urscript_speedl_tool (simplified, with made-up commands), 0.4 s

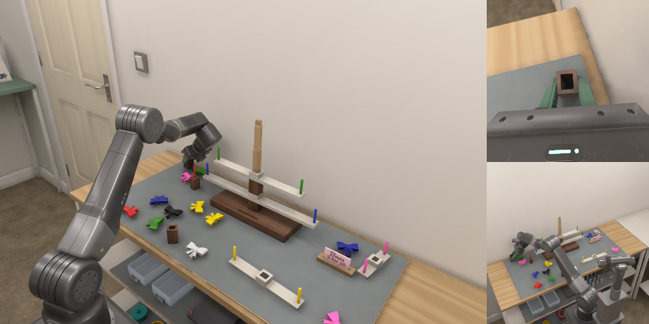R -219 718 1339, -46 72 52, 75 0 66, 30. Base. Camera 773, 1 48 88, 100 -2 0

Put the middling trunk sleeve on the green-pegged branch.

speedl(in_tool([0.095, 0.005, -0.188, -0.31, 0.02, 0.32]), a=5)
rq_move(210)
set_base([0.000, 0.000, 0.000])
